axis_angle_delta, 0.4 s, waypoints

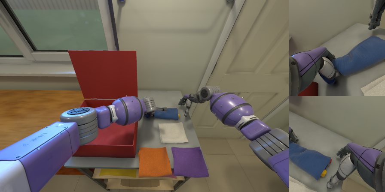R 562 -253 904, -14 24 -96, 99 4 -13, 94, tips 15 -8 124, 21 101 125, 4 101 126, -12 102 122. L 551 -51 865, 0 -8 -100, -100 1 0, 6, tips 15 -39 123, 21 -61 125, 4 -59 124, -12 -56 122. Base. Head 0 42. Camera 86 0 1442, 74 0 -67, 0 -100 0

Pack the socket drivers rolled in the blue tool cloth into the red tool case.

right position: -0.5 1.1 1.2; rotation: -0.38 -0.91 -0.19 2.7; gripper: 9.6; thumb: 0.1 -0.4 -0.1; index: 0.0 0.4 -0.1; middle: 0.0 0.4 0.0; ring: 0.0 0.4 0.0
left position: 0.0 0.0 0.0; gripper: 0.0; thumb: 0.1 -0.7 -0.2; index: 0.0 0.6 -0.2; middle: 0.0 0.1 -0.1; ring: 0.0 0.1 0.0
base: 0.0 0.0 0.0
